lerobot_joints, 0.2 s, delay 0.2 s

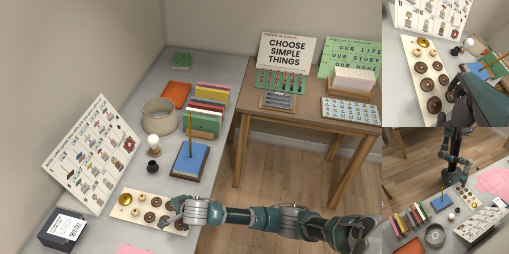R joints 29 24 -34 98 2 -93 64, 583 -174 63, 0 0 -100, 82 -58 0, 30, tips 16 15 108, 16 79 108, 6 43 75, -10 40 66, -22 39 60. Torso joints 721. Base. Camera 247 275 1054, 38 -61 -69, -85 -52 -1
{"j1.pos": 29.2, "j2.pos": 24.3, "j3.pos": -33.5, "j4.pos": 97.6, "j5.pos": 2.0, "j6.pos": -93.0, "j7.pos": 64.2, "grip.pos": 32, "thumb_x.pos": 15.7, "thumb_y.pos": 15.5, "thumb_z.pos": 107.9, "index_x.pos": 15.7, "index_y.pos": 78.5, "index_z.pos": 108.2, "middle_x.pos": 5.9, "middle_y.pos": 43.2, "middle_z.pos": 74.6, "ring_x.pos": -9.9, "ring_y.pos": 40.2, "ring_z.pos": 66.0, "little_x.pos": -21.5, "little_y.pos": 39.1, "little_z.pos": 59.9, "t1.pos": 720.8, "forward.pos": 0.0, "left.pos": 0.0, "turn_left.pos": 0.0}

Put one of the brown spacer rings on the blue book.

{"j1.pos": 27.5, "j2.pos": 24.1, "j3.pos": -35.5, "j4.pos": 93.3, "j5.pos": 0.7, "j6.pos": -87.7, "j7.pos": 66.6, "grip.pos": 32, "thumb_x.pos": 15.8, "thumb_y.pos": 15.3, "thumb_z.pos": 107.9, "index_x.pos": 15.9, "index_y.pos": 77.9, "index_z.pos": 107.8, "middle_x.pos": 5.9, "middle_y.pos": 43.7, "middle_z.pos": 74.6, "ring_x.pos": -10.2, "ring_y.pos": 40.3, "ring_z.pos": 66.2, "little_x.pos": -20.8, "little_y.pos": 39.0, "little_z.pos": 59.3, "t1.pos": 720.0, "forward.pos": 0.0, "left.pos": 0.1, "turn_left.pos": 0.0}
